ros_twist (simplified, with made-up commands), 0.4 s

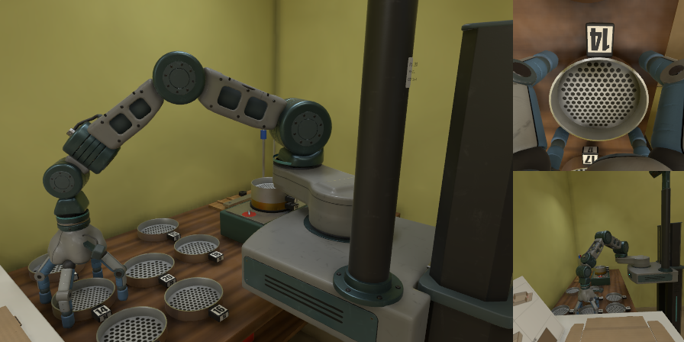R 487 323 24, 0 0 -100, 70 72 0, 139, tips 0 -79 157, 79 0 158, 0 79 158, -79 0 158. Base. Camera -235 576 478, 65 -72 -26, -74 -67 0

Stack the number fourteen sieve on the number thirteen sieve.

twist: {linear: {x: 0.000, y: 0.000, z: 0.000}, angular: {x: 0.00, y: 0.00, z: 0.00}}
gripper: {position: 0.122}
thumb: {thumb_x: 0.000, thumb_y: 0.026, thumb_z: 0.000}
index: {index_x: -0.025, index_y: 0.000, index_z: 0.000}
middle: {middle_x: 0.000, middle_y: -0.021, middle_z: 0.000}
ring: {ring_x: 0.018, ring_y: 0.000, ring_z: 0.000}
cmd_vel: {linear: {x: 0.000, y: 0.000}, angular: {z: 0.000}}
